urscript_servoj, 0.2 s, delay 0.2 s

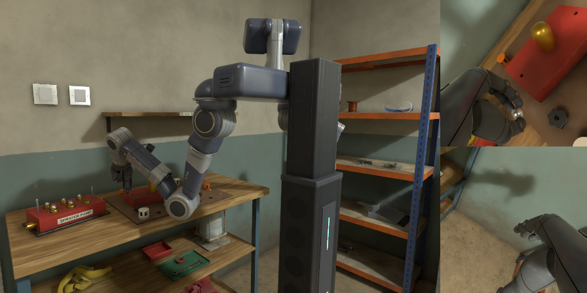R joints 95 50 -17 69 52 -104 -64, 231 -663 114, 0 0 -100, 100 0 0, 96, tips 15 -12 123, 21 106 124, 4 106 125, -13 107 122, -28 104 102. L joints 17 28 16 103 23 -106 -43, 474 320 101, 0 0 -100, -93 37 0, 14, tips 15 -32 124, 23 -60 125, 6 -60 125, -10 -41 58, -22 -41 52. Torso joints 575. Base. Camera -487 698 398, 74 -66 -13, -67 -74 0
servoj([1.6619, 0.8741, -0.2994, 1.2069, 0.9067, -1.8201, -1.1084]) # right
rq_move(0) # right
set_thumb([0.015, -0.012, 0.123]) # right
set_index([0.021, 0.106, 0.124]) # right
set_middle([0.004, 0.106, 0.125]) # right
set_ring([-0.013, 0.107, 0.122]) # right
set_little([-0.028, 0.104, 0.102]) # right
servoj([0.3048, 0.4953, 0.2706, 1.7912, 0.4022, -1.8473, -0.7504]) # left
rq_move(219) # left
set_thumb([0.015, -0.032, 0.124]) # left
set_index([0.023, -0.060, 0.125]) # left
set_middle([0.006, -0.060, 0.125]) # left
set_ring([-0.010, -0.041, 0.058]) # left
set_little([-0.022, -0.041, 0.052]) # left
set_torso([0.575])
set_base([0.000, 0.000, 0.0000])

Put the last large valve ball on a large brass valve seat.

servoj([1.6620, 0.8742, -0.2995, 1.2061, 0.9065, -1.8196, -1.1090]) # right
servoj([0.3879, 0.6501, 0.2937, 1.5783, 0.2513, -1.7109, -0.6593]) # left
rq_move(255) # left
set_thumb([0.015, -0.038, 0.123]) # left
set_index([0.024, -0.057, 0.124]) # left
set_middle([0.006, -0.056, 0.124]) # left
set_ring([-0.011, -0.042, 0.058]) # left
set_little([-0.021, -0.040, 0.052]) # left
